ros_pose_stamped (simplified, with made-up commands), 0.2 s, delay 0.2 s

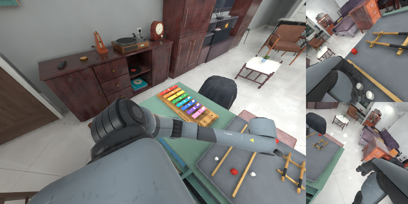R 336 -502 365, 0 0 -100, 100 0 0, 96, tips 17 -13 122, 29 106 123, 6 107 125, -18 107 121. L 664 19 22, 0 0 -100, -99 16 0, 23, tips 17 -27 123, 25 -66 125, 6 -67 125, -13 -40 66. Base. Head 62 46. Camera 88 71 576, 33 61 -72, 88 -47 0
right_pose: {position: {x: 0.3356, y: -0.5017, z: 0.3648}, orientation: {x: 0.707, y: 0.707, z: 0.000, w: 0.000}}
right_gripper: {position: 0.0960}
right_thumb: {thumb_x: 0.0168, thumb_y: -0.0127, thumb_z: 0.1219}
right_index: {index_x: 0.0291, index_y: 0.1060, index_z: 0.1235}
right_middle: {middle_x: 0.0056, middle_y: 0.1070, middle_z: 0.1246}
right_ring: {ring_x: -0.0180, ring_y: 0.1068, ring_z: 0.1211}
left_pose: {position: {x: 0.6637, y: 0.0190, z: 0.0222}, orientation: {x: 0.650, y: -0.760, z: 0.000, w: 0.003}}
left_gripper: {position: 0.0229}
left_thumb: {thumb_x: 0.0168, thumb_y: -0.0268, thumb_z: 0.1232}
left_index: {index_x: 0.0252, index_y: -0.0657, index_z: 0.1246}
left_middle: {middle_x: 0.0056, middle_y: -0.0667, middle_z: 0.1246}
left_ring: {ring_x: -0.0131, ring_y: -0.0402, ring_z: 0.0663}
base: {forward: 0.0000, left: 0.0000, turn_left: 0.000}
head: {pan: 1.082, tilt: 0.802}

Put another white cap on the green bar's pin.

right_pose: {position: {x: 0.3359, y: -0.5019, z: 0.3645}, orientation: {x: 0.707, y: 0.707, z: 0.000, w: 0.000}}
left_pose: {position: {x: 0.6637, y: 0.0188, z: 0.0218}, orientation: {x: 0.650, y: -0.760, z: -0.001, w: 0.004}}
left_gripper: {position: 0.0146}
left_thumb: {thumb_x: 0.0168, thumb_y: -0.0309, thumb_z: 0.1231}
left_index: {index_x: 0.0252, index_y: -0.0618, index_z: 0.1245}
left_middle: {middle_x: 0.0056, middle_y: -0.0617, middle_z: 0.1245}
left_ring: {ring_x: -0.0133, ring_y: -0.0404, ring_z: 0.0661}
